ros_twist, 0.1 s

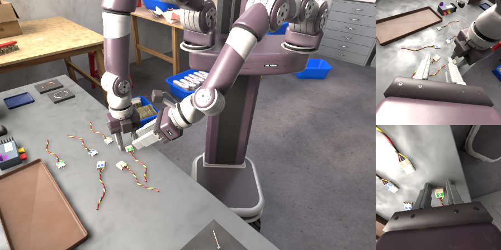R 362 -416 14, 0 0 -100, -50 87 0, 38. L 453 -344 114, 0 -82 -57, -100 1 -1, 38. Camera 967 -195 542, -81 -3 -59, -4 100 1

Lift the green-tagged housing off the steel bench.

right_twist: {linear: {x: 0.000, y: 0.000, z: 0.000}, angular: {x: 0.00, y: 0.00, z: 0.00}}
right_gripper: {position: 0.000}
left_twist: {linear: {x: 0.000, y: 0.000, z: 0.000}, angular: {x: 0.00, y: 0.00, z: 0.00}}
left_gripper: {position: 0.038}
